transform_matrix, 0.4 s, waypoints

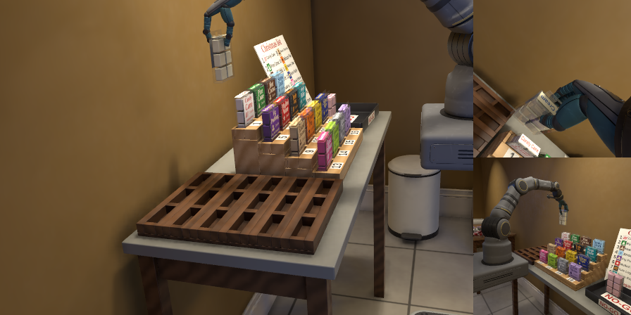R 627 134 1146, 0 0 -100, 100 -5 0, 19, tips 13 24 104, 18 56 105, 3 56 105. Base. Camera 177 1244 1259, 35 -88 -32, -94 -34 -10
matrix: 0.045 0.999 0.004 0.627 0.999 -0.045 -0.003 0.134 -0.003 0.004 -1.000 1.146; gripper: 0.019; thumb: 0.013 0.024 0.104; index: 0.018 0.056 0.105; middle: 0.003 0.056 0.105
base: 0.000 0.000 0.000

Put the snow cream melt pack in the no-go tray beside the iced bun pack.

matrix: 0.064 0.998 0.001 0.571 0.998 -0.064 -0.001 -0.011 -0.001 0.001 -1.000 1.132; gripper: 0.005; thumb: 0.014 0.035 0.101; index: 0.017 0.049 0.103; middle: 0.003 0.053 0.104
